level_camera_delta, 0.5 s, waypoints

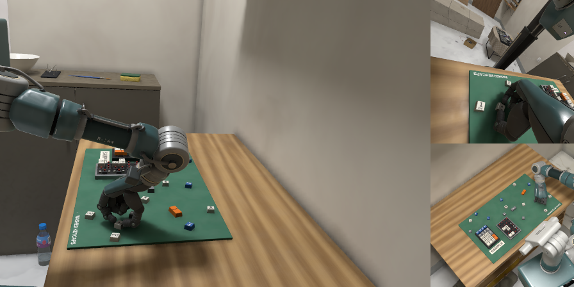R -168 454 745, -1 100 -1, -92 0 39, 8, tips 18 31 106, 18 63 108, 7 44 74, -9 40 66, -21 39 59. Base. Camera 463, 3 32 95, 100 -9 0

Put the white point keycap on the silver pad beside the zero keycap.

R500500500500500500494t500503499i501494498m500500498r500500500l500500499 B500499500
